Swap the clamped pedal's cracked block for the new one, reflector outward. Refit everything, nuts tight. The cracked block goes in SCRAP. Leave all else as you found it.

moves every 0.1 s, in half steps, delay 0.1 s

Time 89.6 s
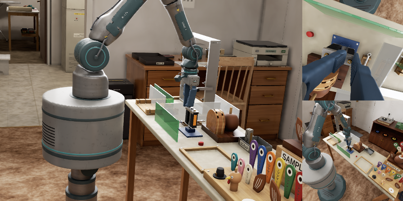C515 R549629722500600500468500595017e499487700

R540498508
R540498508
R524498507
R501498506
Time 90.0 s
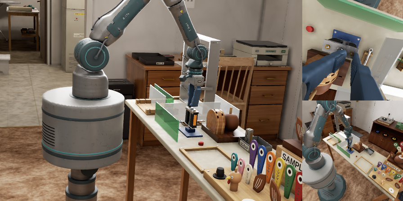C515 R556629724499600500468499595017e502490701

R478498502
R466496495
R463496487
R467496486
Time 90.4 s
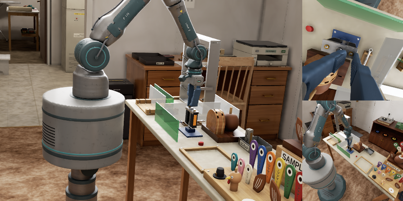C515 R553629724500600500468500595017e500488701

R480498492
hold
R498498500
hold
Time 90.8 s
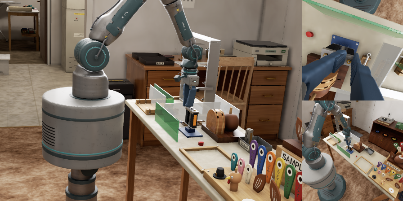C515 R549629722500600500468500595017e498487700

hold
R501498496
R506498491
R518498496
R531498502
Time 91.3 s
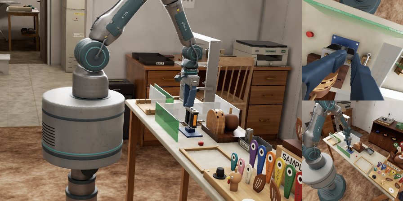C515 R549629722500600500468500595017e499487700

R538498507
R538498509
R522498508
R503498505
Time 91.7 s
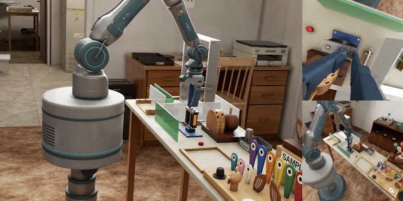C515 R555629724499600500468499595017e502490701

R478496502
R464496495
R463496487
R469498486
